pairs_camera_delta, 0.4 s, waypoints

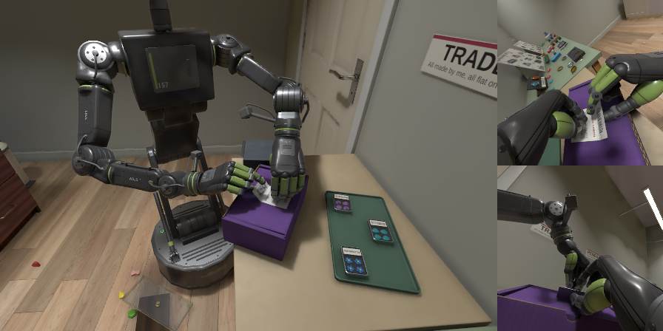R 23 46 594, 93 33 17, 33 -54 -78, 9, tips 16 29 124, 16 61 125, 7 43 74, -10 40 66, -21 39 60. L 70 66 593, -2 83 56, 7 -55 83, 0, tips 13 -45 124, 21 -53 125, 4 -52 125, -13 -51 122, -27 -53 109. Base. Camera 481, 0 -83 -56

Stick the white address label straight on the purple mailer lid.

R: position x=-8 y=-1 z=+2 rotation rx=+0.1 ry=+0.0 rz=+0.1 grip=-3 thumb thumb_x=-1 thumb_y=+4 thumb_z=+0 index index_x=+0 index_y=+0 index_z=+0 middle middle_x=+0 middle_y=+0 middle_z=-1 ring ring_x=+0 ring_y=+0 ring_z=+0 little little_x=+0 little_y=+0 little_z=-1 | L: position x=+0 y=+7 z=+6 rotation rx=+0.4 ry=+0.4 rz=+0.2 thumb thumb_x=+2 thumb_y=-5 thumb_z=-1 index index_x=+0 index_y=+4 index_z=-1 middle middle_x=+0 middle_y=+1 middle_z=-1 ring ring_x=+0 ring_y=-1 ring_z=+0 | base forward=+0 left=+0 turn_left=+0.0
